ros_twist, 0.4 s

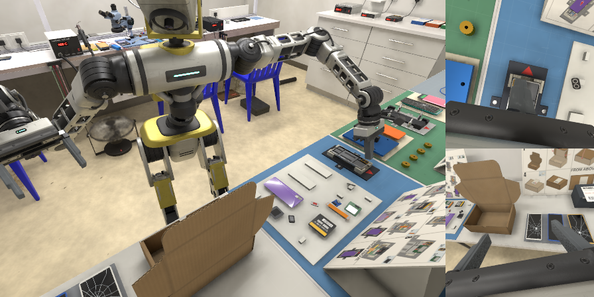R 287 -358 250, 78 36 -52, 45 -89 5, 110. L 381 556 55, 35 7 -93, 20 -98 0, 0. Base. Camera 766 -195 609, -71 33 -62, 42 91 0

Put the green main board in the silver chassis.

right_twist: {linear: {x: 0.000, y: 0.000, z: 0.000}, angular: {x: 0.00, y: 0.00, z: 0.00}}
right_gripper: {position: 0.110}
left_twist: {linear: {x: 0.016, y: -0.026, z: 0.011}, angular: {x: 0.00, y: 0.04, z: -0.13}}
left_gripper: {position: 0.035}
cmd_vel: {linear: {x: 0.000, y: 0.000}, angular: {z: 0.000}}
